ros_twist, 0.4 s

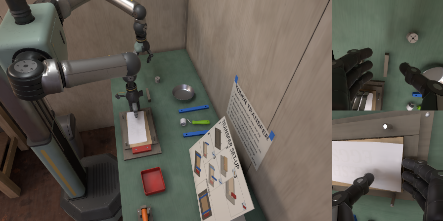R 387 45 65, 0 -23 -97, -1 97 -23, 47, tips 0 -32 145, 23 33 147, 0 32 147, -23 33 146. L 485 331 199, -2 -1 -100, 100 2 -2, 45, tips 0 29 145, 23 -33 146, 0 -33 146, -23 -33 146. Base. Camera 402 -906 1108, 11 66 -74, 98 -20 -2

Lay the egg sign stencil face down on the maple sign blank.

right_twist: {linear: {x: 0.002, y: -0.004, z: 0.001}, angular: {x: 0.00, y: 0.00, z: 0.00}}
right_gripper: {position: 0.048}
right_thumb: {thumb_x: 0.000, thumb_y: 0.000, thumb_z: 0.000}
right_index: {index_x: 0.000, index_y: 0.000, index_z: 0.000}
right_middle: {middle_x: 0.000, middle_y: 0.000, middle_z: 0.000}
right_ring: {ring_x: 0.000, ring_y: 0.000, ring_z: 0.000}
left_twist: {linear: {x: 0.000, y: 0.000, z: 0.000}, angular: {x: 0.00, y: 0.00, z: 0.00}}
left_gripper: {position: 0.044}
left_thumb: {thumb_x: 0.000, thumb_y: 0.000, thumb_z: 0.000}
left_index: {index_x: 0.000, index_y: 0.000, index_z: 0.000}
left_middle: {middle_x: 0.000, middle_y: 0.000, middle_z: 0.000}
left_ring: {ring_x: 0.000, ring_y: 0.000, ring_z: 0.000}
cmd_vel: {linear: {x: 0.000, y: 0.000}, angular: {z: 0.000}}
